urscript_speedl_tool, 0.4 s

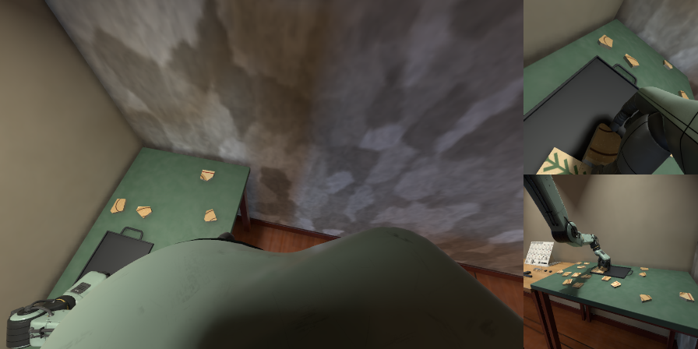R -565 916 74, -4 99 -13, 26 14 96, 42, tips 20 14 149, 19 94 150, 8 55 76, -13 52 68. Base. Camera 945, 0 85 53, 100 0 0

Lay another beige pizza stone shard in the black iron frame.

speedl(in_tool([0.001, -0.004, -0.024, 0.00, 0.00, 0.00]), a=5)
rq_move(156)
set_thumb([0.000, -0.013, 0.000])
set_index([0.000, 0.016, 0.001])
set_middle([0.000, 0.000, 0.000])
set_ring([0.000, 0.000, 0.000])
set_base([0.000, 0.000, 0.000])
